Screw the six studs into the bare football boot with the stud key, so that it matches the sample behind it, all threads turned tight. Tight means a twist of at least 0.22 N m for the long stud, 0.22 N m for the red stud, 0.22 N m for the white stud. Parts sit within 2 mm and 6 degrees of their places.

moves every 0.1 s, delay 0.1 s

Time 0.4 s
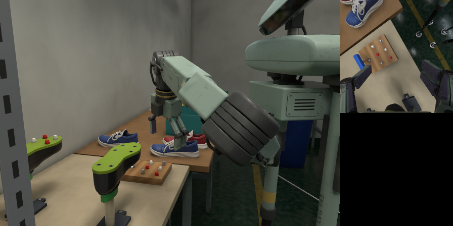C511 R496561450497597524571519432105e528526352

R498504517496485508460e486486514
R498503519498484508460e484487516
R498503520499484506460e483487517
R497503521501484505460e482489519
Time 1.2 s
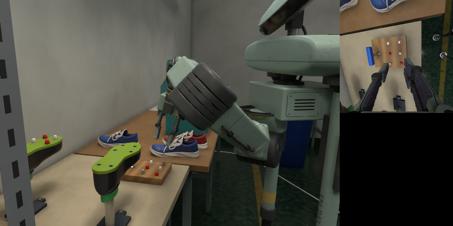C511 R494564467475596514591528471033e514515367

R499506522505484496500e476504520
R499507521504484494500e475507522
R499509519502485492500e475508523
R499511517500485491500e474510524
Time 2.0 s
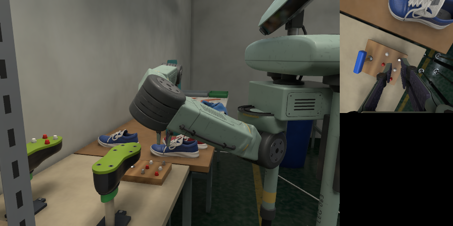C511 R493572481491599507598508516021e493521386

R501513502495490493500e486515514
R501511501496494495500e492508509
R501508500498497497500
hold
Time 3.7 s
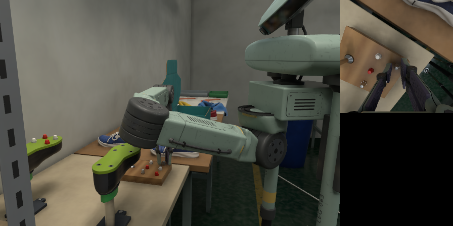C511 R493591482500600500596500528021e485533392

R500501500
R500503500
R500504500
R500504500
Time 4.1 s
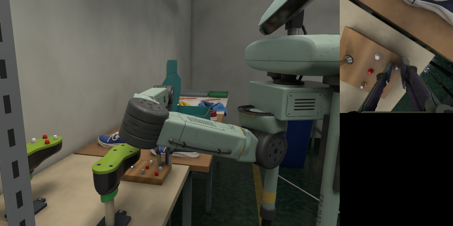C511 R493592482500600500596500527021e485533392

R500503500
R500503500
R500500500
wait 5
R500500500500500500487
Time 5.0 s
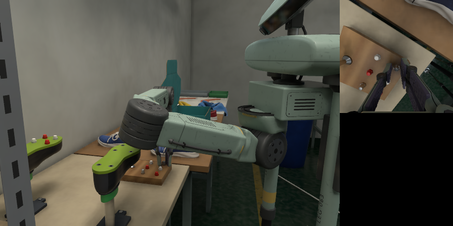C511 R493592482500600500596500527021e484534392

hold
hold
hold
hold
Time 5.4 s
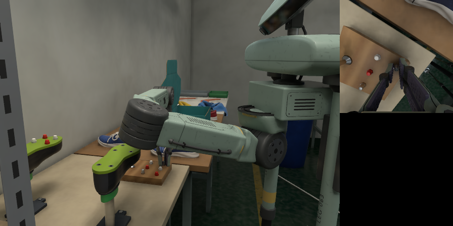C511 R493592482500600500596500527013e484534392

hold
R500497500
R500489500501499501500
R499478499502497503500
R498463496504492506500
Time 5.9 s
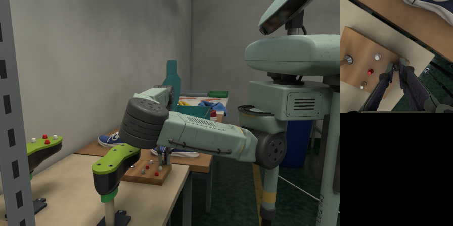C511 R493590482500600500596500528012e485533391

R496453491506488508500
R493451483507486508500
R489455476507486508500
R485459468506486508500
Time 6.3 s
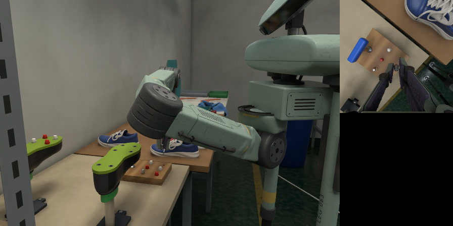C511 R491572478488599508590507542013e493524384

R484464462504486508500e529498466
R482470458502486507500
R481475456501486505500
R480479453500486503500
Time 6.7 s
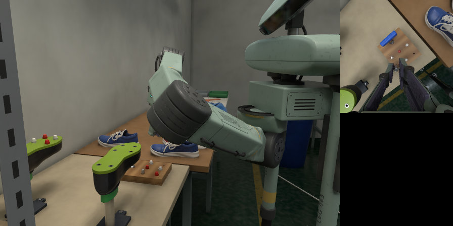C511 R485557463475596511579513560012e505523369

R481482452499486502500
R480485450499485501500
R480487450498485500500
R480490450498486498500e530495485
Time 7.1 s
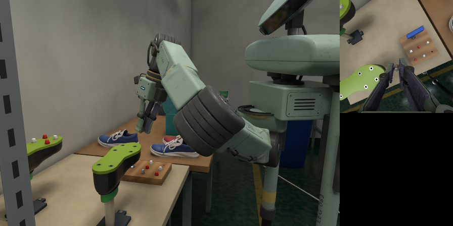C511 R477548442470595506564515575012e517525358

R480492450498486496500e531490488
R480494450499486494500
R480496449500486492500
R480498449501486490500
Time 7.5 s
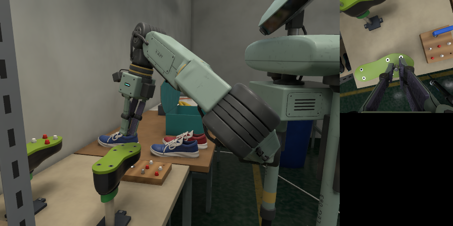C511 R469545421476597499548513587012e529523353

R481500451501486489500e510491500
R482501455502487489500e508486503
R485503461502489490500
R490508475502493493500
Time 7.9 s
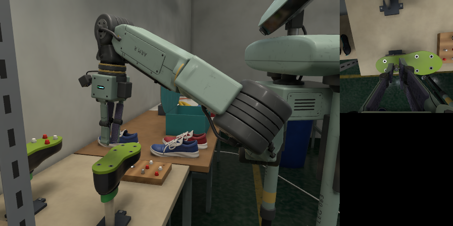C511 R461544400492600498531504595012e532521353

R495511487501496495500
R498507496500498498500
hold
hold
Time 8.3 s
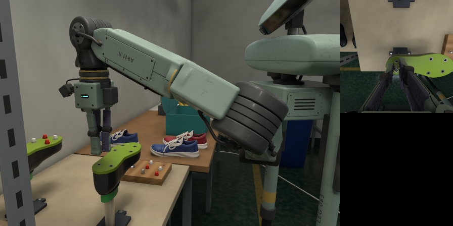C511 R458547393500600500524500597012e531522353

R499506500
R498512500
R498512501
R499509501
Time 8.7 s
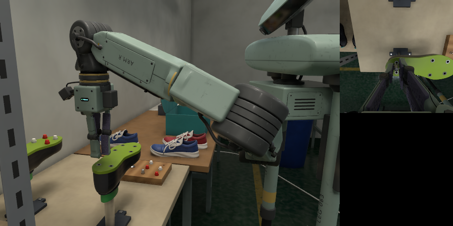C511 R458550393500600500524500597012e531523352

R500506500
R500505499
R500504500
R500502500500503500500
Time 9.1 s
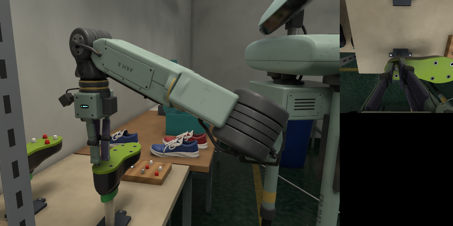C511 R457553393500600500524500597012e531524351

R500501500500521500500e500498501
R500501500500540500500e500499501
R500501500500548500500e500499501
R499501500499550500500e499501500
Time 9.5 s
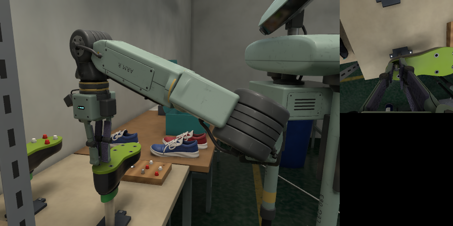C511 R458553393500600500552500585012e531524351

R499501500499551500500e500499500
R499501500500551500500e500500500
R499501500500550500500e498504499
R499501499500551500500e499501500
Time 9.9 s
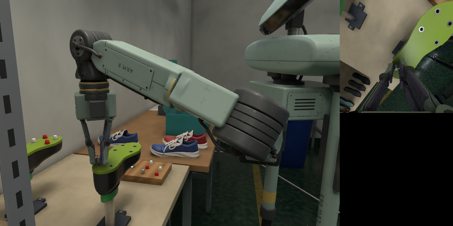C511 R458553393500600500596500528012e531524352

R499501500500551500500e499501500
R499501500500551500500e501499500
R499501500500551501500e501501499
R499501500500551501500e501499500
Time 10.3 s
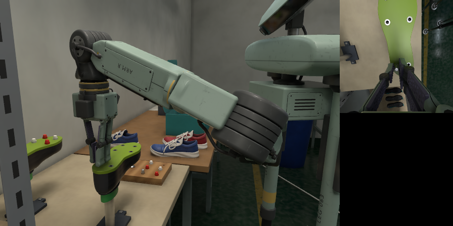C511 R458553393500600500590500456012e531525351

R498501500500551500500e499501500
R498501500500548500500e501497501
R498501500500530501500
hold
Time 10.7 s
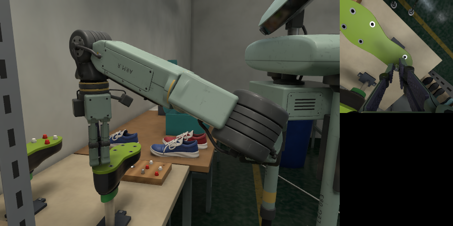C511 R458553393501600500537500407012e531524351

hold
R498501500500500500500
hold
hold
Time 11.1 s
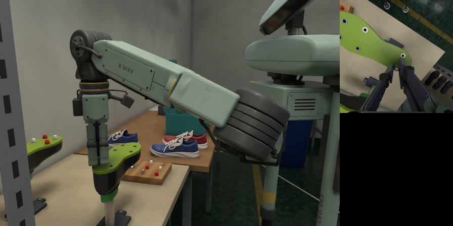C511 R458553393500600500527500404012e531524351

R500500500500500500500
hold
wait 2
R499500500500500500510
R499500500500500500509
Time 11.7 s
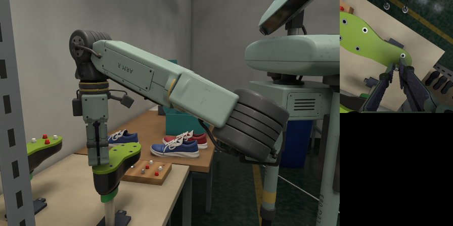C511 R458553393501600500527500404012e531524352

hold
hold
hold
R500494500500499501500
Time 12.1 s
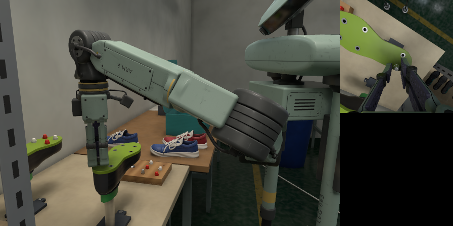C511 R458553393501600500527500404022e531524352

R500486501499497502500
R502482510499493505500
R505483522499488508500
R507486530499485510500
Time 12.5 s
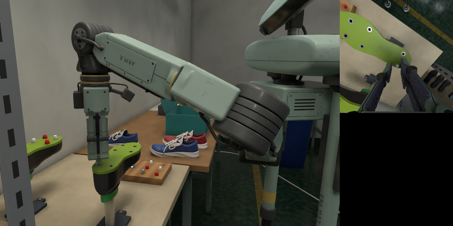C511 R458549395497600499532500405022e532521353

R508488533500483510500
R508491534502484510500
R508492536503484510500e499495503
R509494537505484509500e492501503
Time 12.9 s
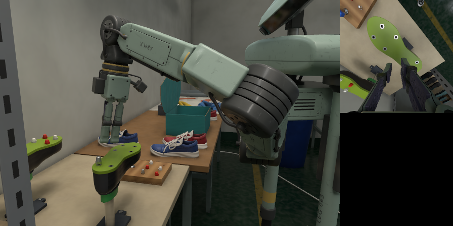C511 R461544408483598496552506415022e536514355

R509495538507483507500e486505503
R510498538508483506500e488500505
R510500540508483505500e487498507
R510503539509484503500e482501508
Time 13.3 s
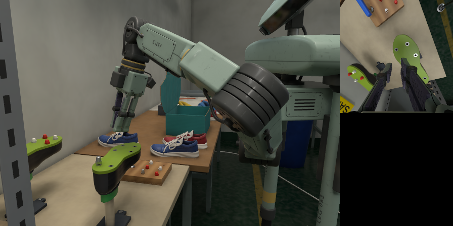C511 R465541425472596499570520431022e531514357

R510507538510484501500e478505508
R510512538510483500500e475507510
R510515537510483499500e474508511
R509519534509484497500e473510512
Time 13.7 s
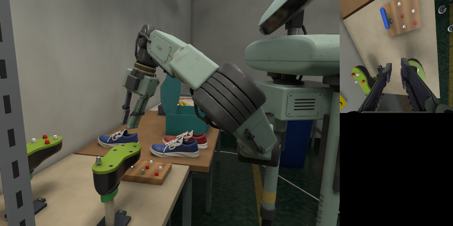C511 R469544441469595503584529454022e523515361

R508524532508483495500e471512513
R507529527507483494500e472515513
R507532523506483493500e478511512
R506535519504483491500e481508512
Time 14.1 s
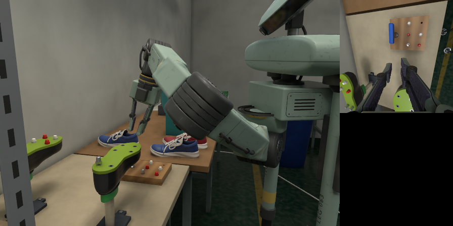C511 R472554455473596507594528479022e511520366

R505535515502484490500e478515512
R503536511501484490500e478519511
R503537507500484490500e483515510
R502535504499484490500
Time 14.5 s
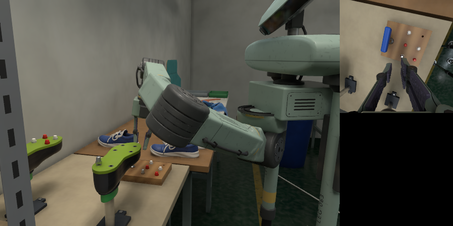C511 R474569461485599505599515504022e502526371

R502532502498486490500
R501525501498489493500
R501520501498493495500
R501511500499496498500
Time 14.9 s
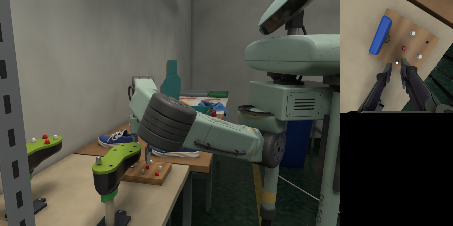C511 R475583463498600501597502524022e497529374

hold
R500500500500500500500
hold
hold
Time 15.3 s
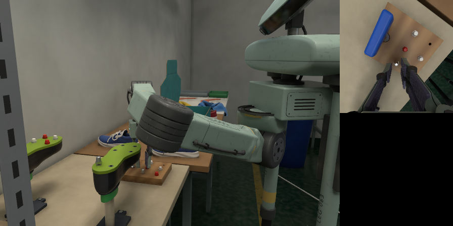C511 R475586463500600500596500527022e496529375

R500506500
R500514500
R500517500
R500513500
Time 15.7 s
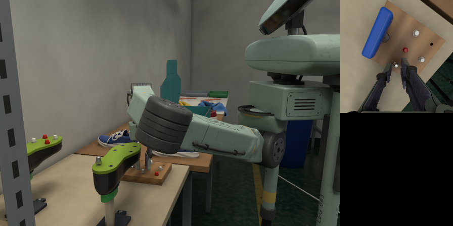C511 R475589463500600500596500527022e496531375

R500507500
hold
hold
R500500500500500500487
hold
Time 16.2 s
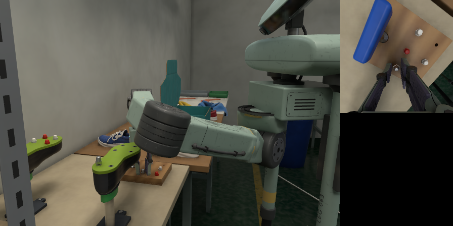C511 R475592463500600500596500527022e495532375

hold
hold
hold
hold
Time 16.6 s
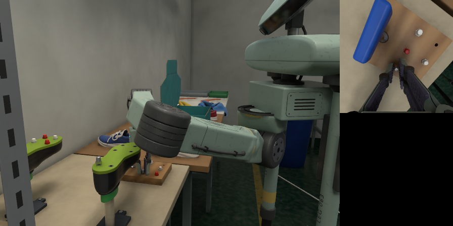C511 R475592463500600500596500527013e495532375

hold
R500493500501500500490
R500484500501498501500
R499471499502494505500
R499460497504489509500
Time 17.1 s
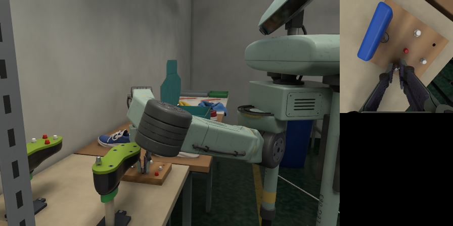C511 R475589463499600501596501528012e496531374

R499454493505487511500e519486486
R497453489506486511500e516498485
R495455482505485510500e519497483
R494455474505484509500e526491481
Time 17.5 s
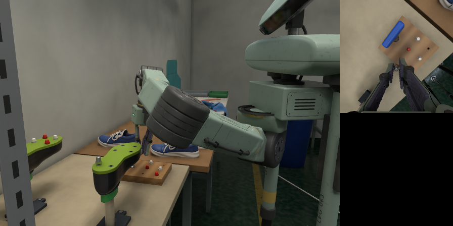C511 R475571460484598506589512545012e504525369

R494457467503484508500e530489480
R494463462502484506500
R493469455501483503500
R492475452501483501500
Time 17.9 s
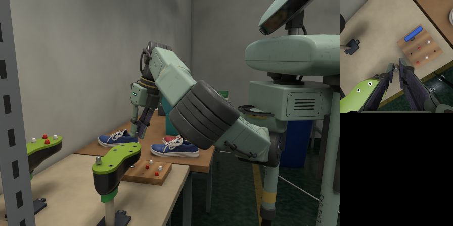C511 R472553447471595506574518565012e516522361

R492481449500483499500e535493484
R492487447499483497500
R492491445499483494500
R492495446500484492500
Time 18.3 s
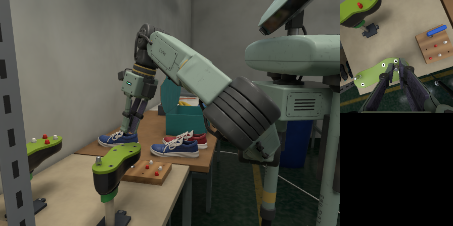C511 R469544426471596500556517581012e530520354

R492499448501485490500
R494502452502486489500
R494505456502486488500
R495507460503487488500
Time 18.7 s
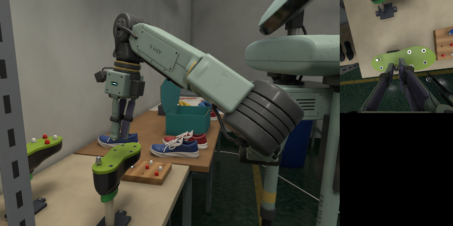C511 R466543404485599497539508592012e536522351

R496509472502491491500e502499500
R498512485501494494500e503498500
R499509495500497497500e501499500
hold
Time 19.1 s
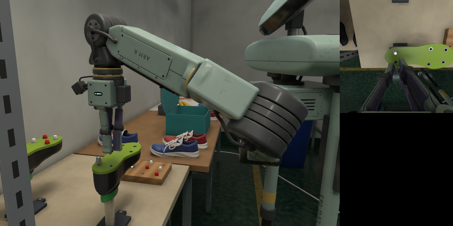C511 R465547392499600500525501597012e537522350

hold
R500500500
hold
R500505500
R500511500
